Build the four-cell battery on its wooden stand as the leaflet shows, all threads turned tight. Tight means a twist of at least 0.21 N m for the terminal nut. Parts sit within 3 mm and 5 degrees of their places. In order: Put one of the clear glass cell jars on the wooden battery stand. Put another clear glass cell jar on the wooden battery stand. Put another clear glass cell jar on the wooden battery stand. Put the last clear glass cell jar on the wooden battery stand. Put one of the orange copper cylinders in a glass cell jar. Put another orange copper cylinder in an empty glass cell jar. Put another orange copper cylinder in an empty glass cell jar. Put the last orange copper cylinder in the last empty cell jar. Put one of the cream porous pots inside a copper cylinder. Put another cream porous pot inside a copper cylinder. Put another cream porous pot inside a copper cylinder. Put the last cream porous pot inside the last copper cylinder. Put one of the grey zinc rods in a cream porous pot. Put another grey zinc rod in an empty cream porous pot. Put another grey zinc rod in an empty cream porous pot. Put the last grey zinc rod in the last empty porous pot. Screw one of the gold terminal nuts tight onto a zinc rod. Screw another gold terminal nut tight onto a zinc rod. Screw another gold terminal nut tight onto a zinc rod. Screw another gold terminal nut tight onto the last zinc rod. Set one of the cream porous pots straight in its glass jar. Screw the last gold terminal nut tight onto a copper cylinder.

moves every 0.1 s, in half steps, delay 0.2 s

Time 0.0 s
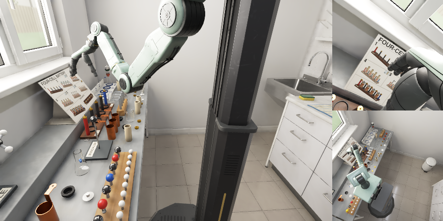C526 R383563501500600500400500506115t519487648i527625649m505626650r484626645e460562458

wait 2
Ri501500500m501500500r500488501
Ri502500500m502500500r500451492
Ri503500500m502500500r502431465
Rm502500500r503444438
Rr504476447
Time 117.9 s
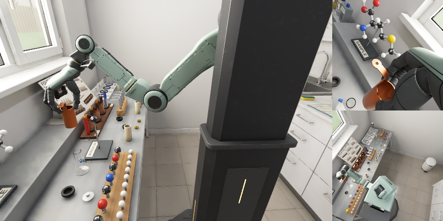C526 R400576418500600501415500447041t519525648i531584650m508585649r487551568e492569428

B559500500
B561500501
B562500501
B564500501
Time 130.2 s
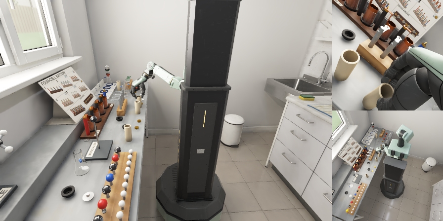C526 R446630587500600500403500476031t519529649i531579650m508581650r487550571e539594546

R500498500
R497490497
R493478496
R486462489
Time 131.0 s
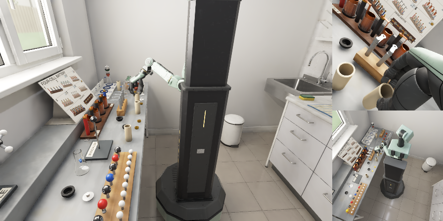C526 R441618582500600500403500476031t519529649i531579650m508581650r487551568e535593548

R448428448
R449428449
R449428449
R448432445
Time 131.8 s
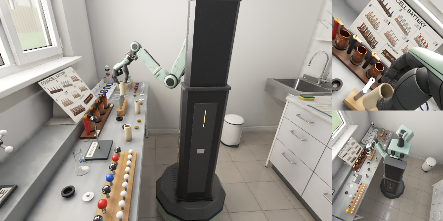C526 R417590558501600500403501476031t519529649i531579650m508581650r487551568e510585549

R431502428
R428506428
R428508428
R429508426
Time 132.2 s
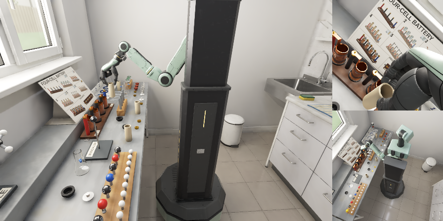C526 R401590541501600500403501476031t519529649i531579650m508581650r487551568e500580543

R431508428
R438508438
R448508448
R465506465
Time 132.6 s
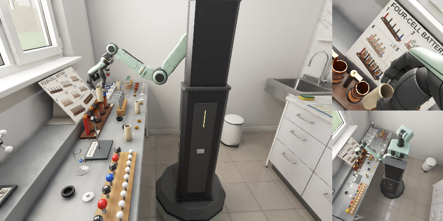C526 R386592526501600500403501476031t519529649i531579650m508581650r487551568e490573536

R479504479
R492502491
hold
hold
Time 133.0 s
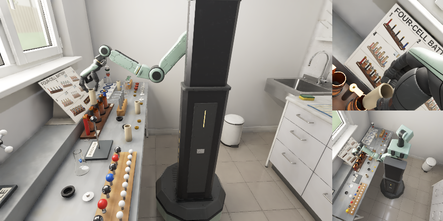C526 R380593520501600500403501476031t519529649i531579650m508581650r487551568e487571533

hold
hold
R499506499
R499516499
R499530499
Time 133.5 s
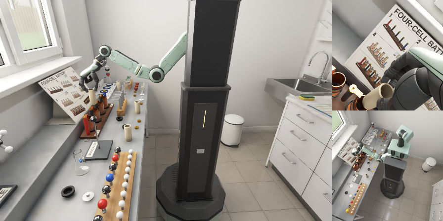C526 R380593520500600500403500476031t519529649i531579650m508581650r487551568e487571533

R500538500
R501542499
R501544499t503521495r500501499
R500550500
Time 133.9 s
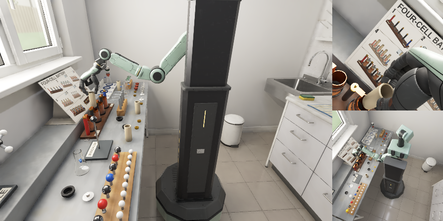C526 R380600520500600500403500476031t519529649i531579650m508581650r487551568e489573533

R501558501
R501564501
R500564500
R500552500
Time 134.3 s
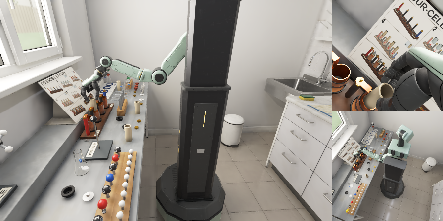C526 R380613520501600500403501476031t519529649i531579650m508581650r487552567e492575533

R503538500
R503524500
R500516500
hold
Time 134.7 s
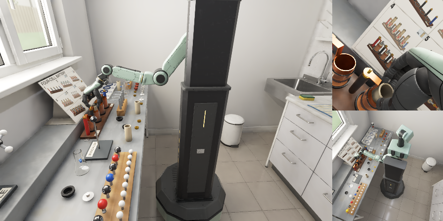C526 R380623520500600500403500476031t520529649i531579650m508581650r487552567e494576533

R500500500
hold
hold
hold
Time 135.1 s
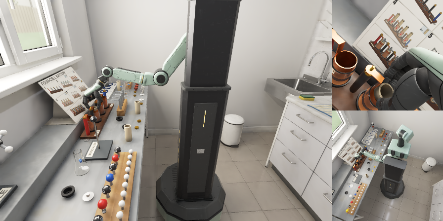C526 R380625520500600500403500476031t520529649i531579650m508581650r487552567e494576533

R501498499
R501500499t502516496i499491497m500492497
R501500499499502499500t501505499i500497499m500497499
Rt500499500i500501500m500501500
hold
Ri500501500m500501500
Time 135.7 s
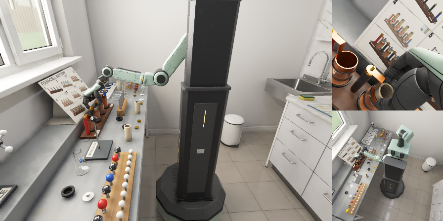C526 R380625519501600499403501477034t520527649i531579650m508581650r487552567e494576533

Rt500500499i500501500m500501500
Rt500498500i500503500m500503500
Rt500494500i499508500m500506500r500499504
Rr500497507
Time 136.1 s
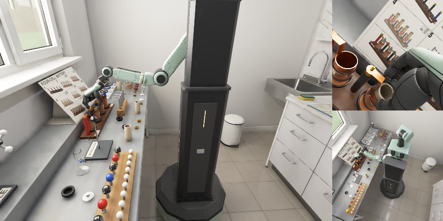C526 R380625519501600499403501477037t520526648i531582650m508584650r487552567e494576533

R500498500t500497500i500505500r500497508
R501490499t500501500r500499507
R507476496500498500500r500500505
R516454490500494500500r500500503
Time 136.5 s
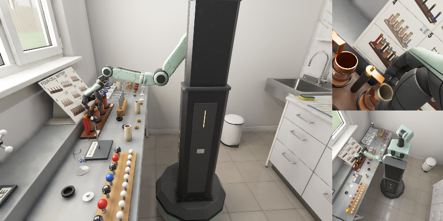C526 R380624519501600499403501477048t519522649i531589651m508589650r487549576e494576533

R527438482500490500500t500499500i500501499m500502499r500500502
R544436468500484500500t500496500i500504499m500505499
R561450453500476500500
R575478442500470497500t500497500i500503500m500503500
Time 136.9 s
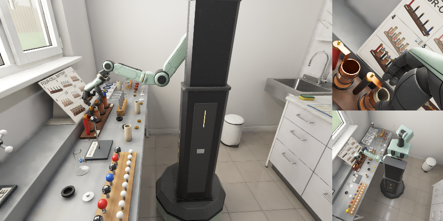C526 R386612515500600500405500470050t519522649i531591650m508591650r487549579e496578532

R584500437500468497500
R588512435499468499500
R588516435499466499500
R588518435500466497500
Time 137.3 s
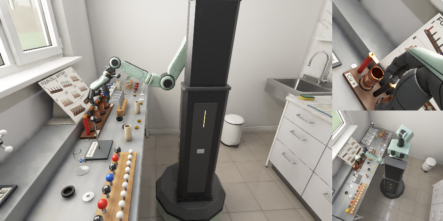C526 R404610502500600500414500449055t519519649i531593650m508594649r487549580e507584530

R586518434500466497500
R585518435499468499500
R588516435499468499500
R588516435499466499500
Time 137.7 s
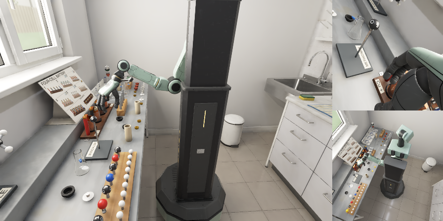C526 R422614488500600500430500429055t519519649i531593650m508594649r487549580e518589528

R584518437499466499500
R574520444499472499500
R561522453500478497500
R543520469500484497500
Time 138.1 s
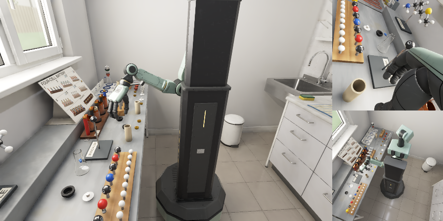C526 R440617474499600500448500414055t519519649i531593650m508594649r487549580e528592527

R524514485499490499500
R510508493
hold
R500500500
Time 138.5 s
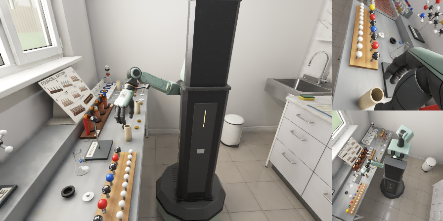C526 R447620470500600500456500410055t519519649i531593650m508594649r487549580e531593527

R500498500500500500500
R500502500
R500510500
R500520500
R500534500
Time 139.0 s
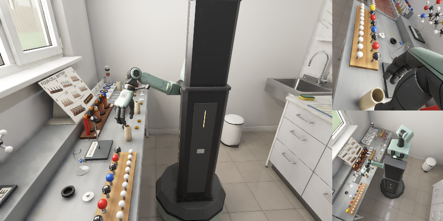C526 R447621469500600500456500410055t519519649i531593650m508594649r487549580e532593527

R501540499t500503500i500498500m500498500
R503534500t500506500i500495500m500496500
R500522500m500496500
R500510500t500504500i500496500m500496500
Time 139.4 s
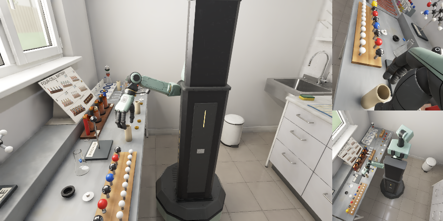C526 R447629469500600500456500410051t519522649i531591650m508592649r487549580e534593528

R500502500t500504500i500496500m500496500
Ri500496500m500496500
Rt500504500i500496500m500496500
Rt500504500i500496500m500496500
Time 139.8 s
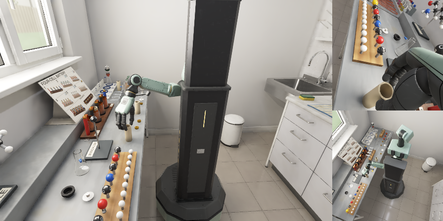C526 R447630469500600500456500410040t520527649i531585650m508586649r487549580e534593528

Rt500504500i500496500m500496500
Rt500499500i500499500m500501500
Rt500507498i500498499m500498499r500500499
Rt501516496i499494498m500494498r500500496
Rt502521495i499491498m500491497
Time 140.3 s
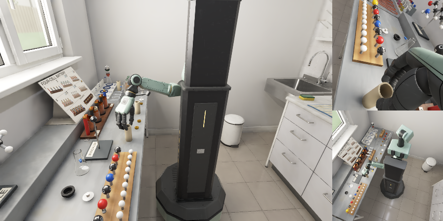C526 R447630469500600500456500410036t520528649i531582650m508584650r487549580e534593528

Rt502518495m500491497r500500496
Rt502518495i499490498m500490497r500500497
Rr500500497
Rm499490497r500501497
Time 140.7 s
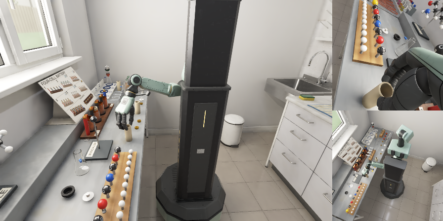C526 R447630469500600500456500410032t520532648i531582650m508584649r487549575e534593528

hold
Rr500501497
hold
R499498501r500501497
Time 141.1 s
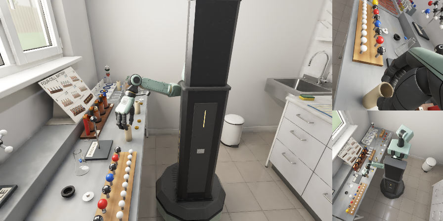C526 R447630469500600500456500410032t520532648i531582650m508583649r487550571e534593528

R496488501
R492472503500504500500
R476454507500510500500
R458440514500516500500
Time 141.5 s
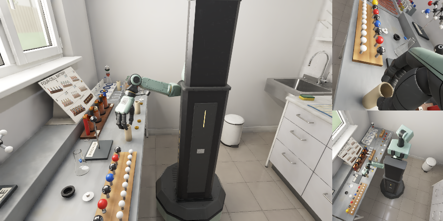C526 R446629470500600500455500411032t520532648i531582650m508583649r487551568e533593527

R439434521500524500500
R426432525500528500500
R421432528500530500500
R419432527500532500500
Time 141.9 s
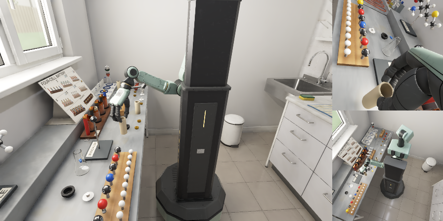C526 R435615473500600500443500418032t520532648i531582650m508583649r487551568e523590525

R418432528501532501500
R418436528501532501500
R414446529500534500500
R407456531500536500500
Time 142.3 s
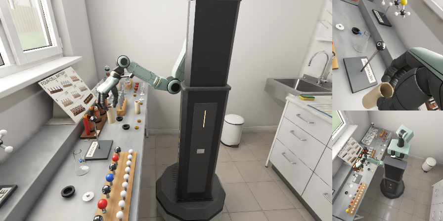C526 R417601479500600500425500434032t520532648i531582650m508583649r487551568e508584523

R404466534501538501500
R407474531501536501500
R418490528501532501500
R431504524500528503500
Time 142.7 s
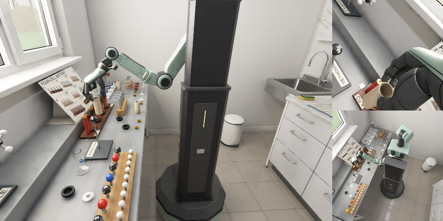C526 R397592487501600500409501458032t520532648i531582650m508583649r487551568e493574521

R452512517500520503500
R475512508503510503500
R492508503503504503500
hold
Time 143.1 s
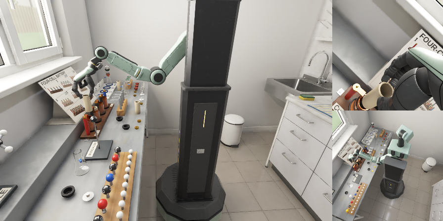C526 R383592491501600500403501475032t520532648i531582650m508583649r487551568e487570520

hold
R500500500499500501500
hold
hold
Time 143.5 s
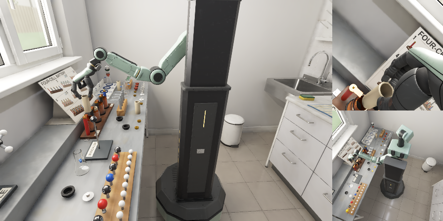C526 R382593491500600501403500476032t520532648i531582650m508583649r487551568e487570520

R501508499
R503518497500500503500
R504534499
R501546501
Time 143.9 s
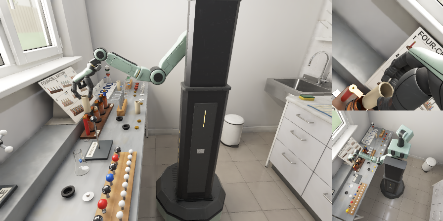C526 R382595491500600500403500476032t520532648i531582650m508583649r487551568e489571520

R500554500
R500554500
R500564500
R500574500
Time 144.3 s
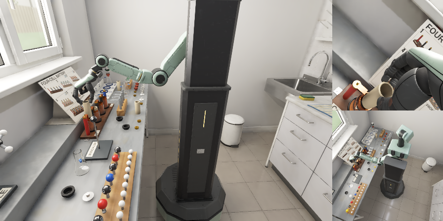C526 R383605491499600500403499476032t520532648i531582650m508583649r487551568e492574521

R503570500
R501556501
R500538500
R500522500
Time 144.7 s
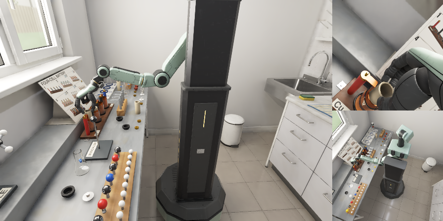C526 R383620491499600500403499476032t520532648i531582650m508583649r487551568e494576522

hold
hold
hold
R501500501t501509498i499495499m500495499
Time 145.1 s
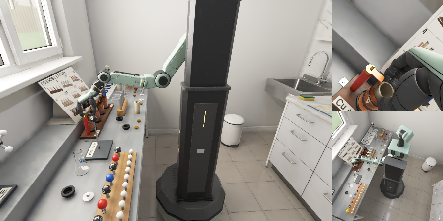C526 R382625491499600500403499476032t520532648i531582650m508583649r487551568e495576522

Rt501500500i500499500m500499500
R500500500t500499500i500501500m500501500
hold
Rt499500500i500501500m500501500
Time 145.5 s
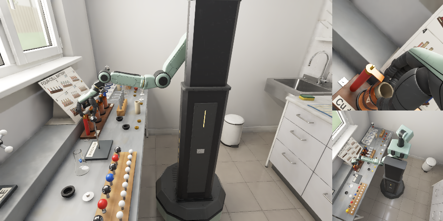C526 R383625491499600500403499476035t520529648i531583650m508584650r487551568e495576522

Ri500501500m500501500
Rt500496500i500504500m500504500
hold
R501498499m500502500r500499502
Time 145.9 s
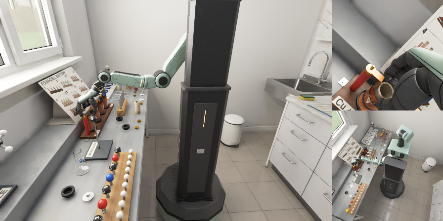C526 R382625491499600500403499476038t519528648i531585650m508586650r487551568e495576522

R503488503t500498500i500501500r500499506
R507476507i500501500r500497508
R516458516r500499507
R527446527t500498500i500502500m500502500r500499505
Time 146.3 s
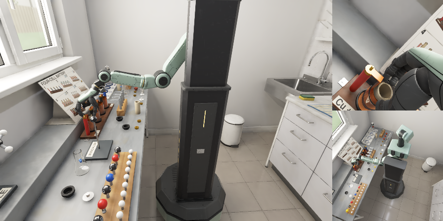C526 R383622492499600500403499476044t519525648i531588650m508588650r487549574e495576522

R544444547t500494500i500505500m500505500r500500503
R559454562i500505500r500500502
R568474571m500503500
R570494577r500500501
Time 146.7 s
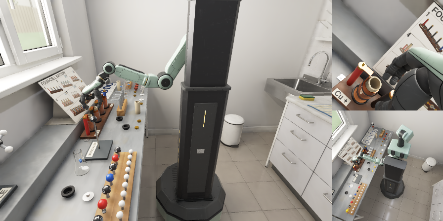C526 R392611501498600500403498476053t519520648i531592650m508593650r487548579e502581526

R572508575
R572512575501500496500
R572514575
R573514577
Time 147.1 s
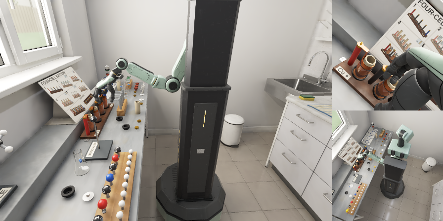C526 R408611518498600500403499476056t519519648i531593650m508594650r487548580e516588533

R573514577
R573514577
R570514577
R572514575
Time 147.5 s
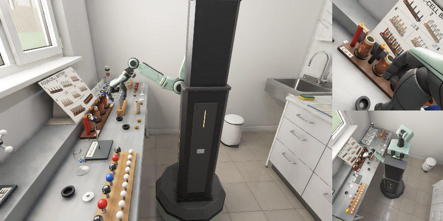C526 R424614534499600500403499476056t519519648i531593650m508594650r487548580e530593537

R573514577
R571514574500500497500
R562518565
R549520552
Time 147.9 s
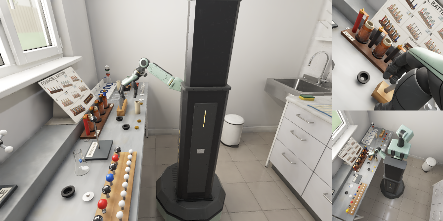C526 R439616551499600500403499476056t519519648i531593650m508594650r487548580e543595538

R532518535
R517514520
R508508509
hold
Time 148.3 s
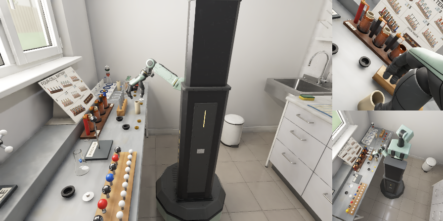C526 R447620559500600500403500476056t519519648i531593650m508594650r487548580e548595537

hold
hold
R499506501
R499512501
R500522500
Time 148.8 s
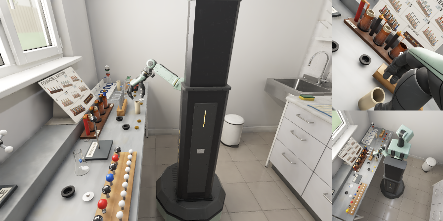C526 R448621559500600500403500476056t519519648i531593650m508594650r487548580e548595537

R500532500501500499500
R500532500
R500528500t500502500i500498500m500498500
R500522500t500505500i500495500m500495500
